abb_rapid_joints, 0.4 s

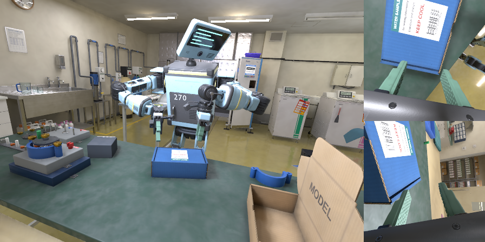R joints 93 30 -108 114 -9 -58 9, 532 -8 144, 84 45 -31, 28 14 95, 50. L joints 90 39 -70 97 81 -96 -15, 504 190 164, 4 -9 -100, -94 -34 -1, 60. Torso joints 486. Base. Camera 1272 342 449, -92 -29 -27, -32 95 6
T_ROB_R: MoveAbsJ [92.9,29.9,-107.6,114.3,-8.9,-57.8,9.2], vmax, fine, tool0;
T_ROB_R: g_MoveTo 49.9;
T_ROB_L: MoveAbsJ [90.1,39.1,-70.5,97.2,80.8,-95.6,-14.8], vmax, fine, tool0;
T_ROB_L: g_MoveTo 59.8;
Set_torso [486.2];
Set_base [0.0,0.0,0.0];

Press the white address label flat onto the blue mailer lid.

T_ROB_L: MoveAbsJ [89.9,45.2,-67.6,100.6,83.7,-95.8,-17.3], vmax, fine, tool0;
Set_base [0.1,-0.1,0.0];
